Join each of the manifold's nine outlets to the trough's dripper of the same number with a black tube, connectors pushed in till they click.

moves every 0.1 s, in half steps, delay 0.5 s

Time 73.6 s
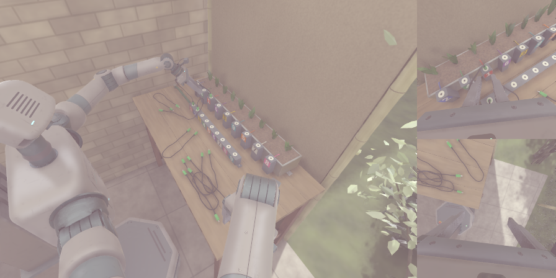C546 R518663299500600500558500419128e484591220 L484687524566575506507502400030e358651495

L560382483486502434500
L559374487486500432500
L555376490486500434500
L549386491486500443500
L542400494489498451500
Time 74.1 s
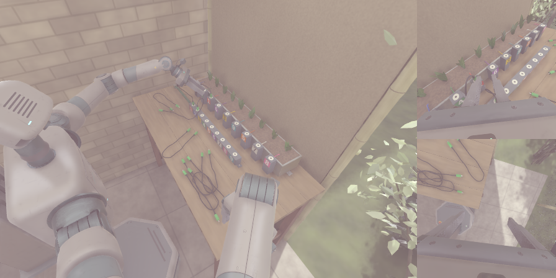C546 R517663299500600500558500419128e484591221 L491679515581558488485501401031e357657495

L534422494492498464500
L525444495495498475500
L517466495
L509482498
hold
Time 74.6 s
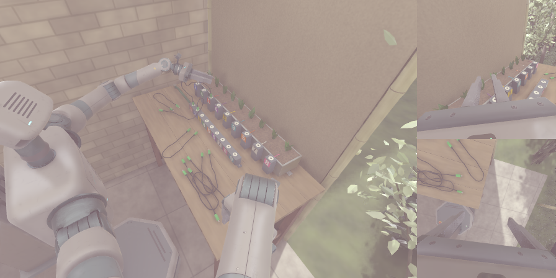C546 R517663299500600500558500419128e484591220 L502657512597519484484499401031e361666492

hold
hold
hold
hold
hold
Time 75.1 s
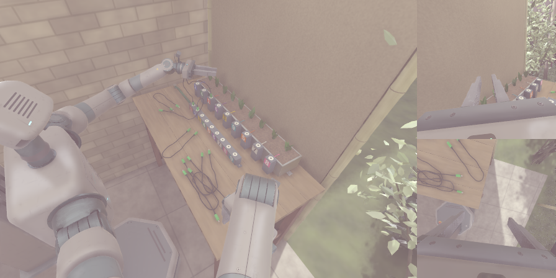C546 R518663299500600500558500419128e484591220 L507648512599505485485499401031e365669491

hold
hold
Le500494502
Le495480507
Le490464512
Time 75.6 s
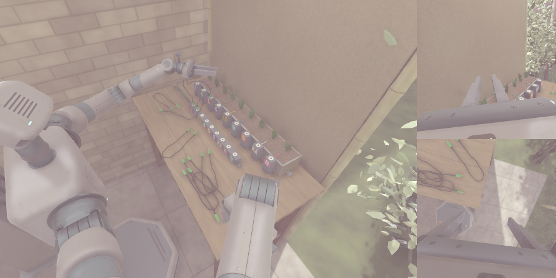C546 R518663299500600500558500419128e484591220 L507648512599505485485499401031e365669491

Le487456514
Le487452514
L496496499e490456512
Le492452513
Le494462509
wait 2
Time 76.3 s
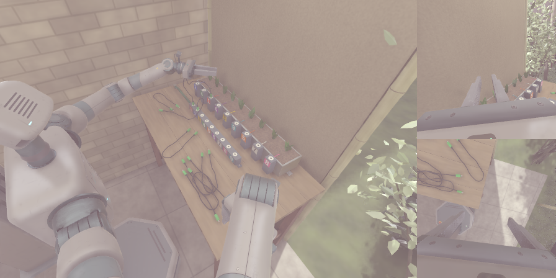C546 R518663299500600500558500419128e484591220 L507648512599505485485499401031e362663493

hold
hold
hold
L492492499
L484484499
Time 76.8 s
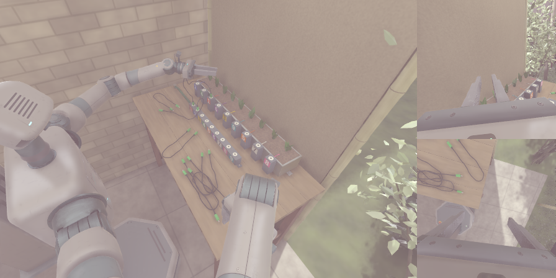C546 R517663299500600500558500419128e484591220 L507648512599505485485499401031e360657494

L468468498
L452450497
L429432497
L407416499
L378406498e393444506
L356404500e374442501
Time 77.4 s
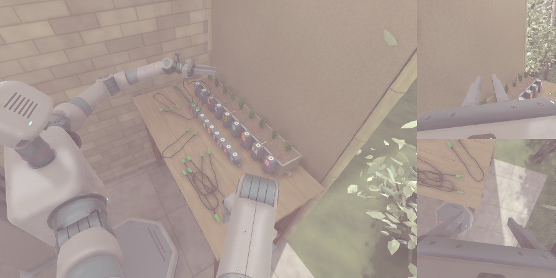C546 R518663299500600500558500419128e484591220 L506647512599505485485499401031e359656495

L337414500502502502500
L324432504502502509500
L316464506505502519500
L313496510510500534500
L319538513515500552500
